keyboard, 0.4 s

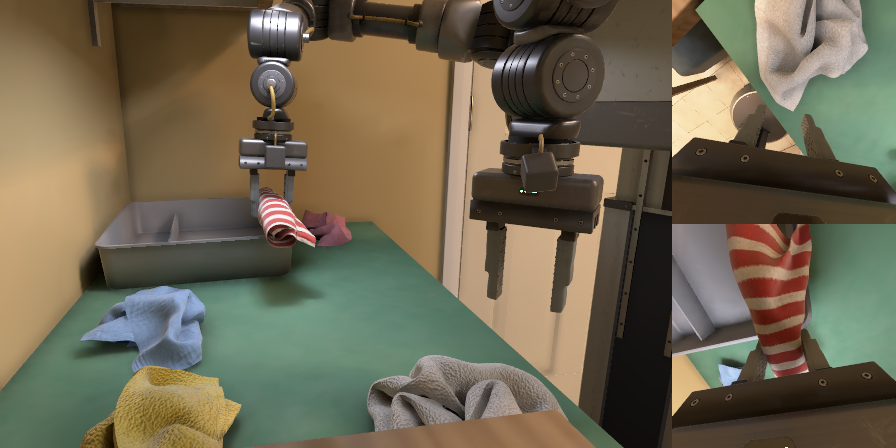R -113 177 826, -6 100 -2, 97 6 23, 43. L 193 184 465, 1 100 0, -83 1 56, 51. Base. Camera 301, 0 24 97, 100 0 0

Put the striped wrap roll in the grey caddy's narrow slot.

R> a46 r1 w29 k1 q1 j4 x3
